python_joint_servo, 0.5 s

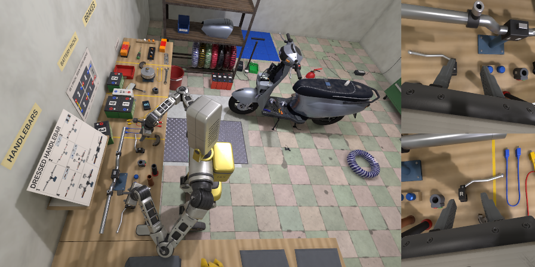R joints 63 71 -68 129 -118 76 49, 420 -253 170, 42 7 -90, 16 -99 0, 49. L joints 36 38 -37 129 -139 97 45, 439 145 174, 51 -18 -84, -20 -98 8, 51. Torso joints 459. Base. Camera 176 477 1353, -11 -54 -83, -99 2 12
right.servo_j([1.104, 1.235, -1.185, 2.255, -2.053, 1.320, 0.858])
right.gripper.move(0.049)
left.servo_j([0.630, 0.668, -0.652, 2.246, -2.431, 1.685, 0.791])
left.gripper.move(0.051)
torso.move(0.459)
base.move(0.000, 0.000, 0.000)

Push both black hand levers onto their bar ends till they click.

right.servo_j([0.995, 0.997, -1.292, 2.088, -2.284, 1.330, 0.999])
right.gripper.move(0.046)
left.servo_j([0.616, 0.653, -0.828, 2.054, -2.555, 1.680, 0.898])
left.gripper.move(0.046)
